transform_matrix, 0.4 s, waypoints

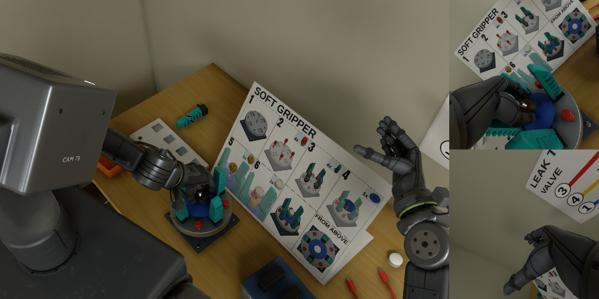R 515 -231 443, 17 97 17, 98 -15 -15, 81, tips 13 -10 103, 18 89 104, 3 90 105, -11 90 102, -24 88 86. L 418 78 112, 0 0 -100, -94 33 0, 23, tips 13 -22 105, 20 -58 105, 5 -58 105, -8 -34 55, -18 -33 50. Base. Camera -19 -284 998, 52 35 -78, 56 -83 0
right matrix: 0.115 0.978 0.175 0.515 -0.195 -0.150 0.969 -0.231 0.974 -0.145 0.174 0.443; gripper: 0.081; thumb: 0.013 -0.010 0.103; index: 0.018 0.089 0.104; middle: 0.003 0.090 0.105; ring: -0.011 0.090 0.102; little: -0.024 0.088 0.086
left matrix: -0.328 -0.945 0.002 0.418 -0.945 0.328 0.002 0.078 -0.003 -0.001 -1.000 0.112; gripper: 0.023; thumb: 0.013 -0.022 0.105; index: 0.020 -0.058 0.105; middle: 0.005 -0.058 0.105; ring: -0.008 -0.034 0.055; little: -0.018 -0.033 0.050
base: 0.000 0.000 0.000

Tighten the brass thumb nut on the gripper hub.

right matrix: 0.114 0.978 0.175 0.515 -0.196 -0.150 0.969 -0.230 0.974 -0.145 0.174 0.443
left matrix: -0.775 -0.632 -0.001 0.418 -0.632 0.775 0.001 0.077 0.000 0.002 -1.000 0.111; gripper: 0.006; thumb: 0.014 -0.035 0.101; index: 0.019 -0.051 0.104; middle: 0.005 -0.052 0.104; ring: -0.008 -0.034 0.053; little: -0.017 -0.033 0.049
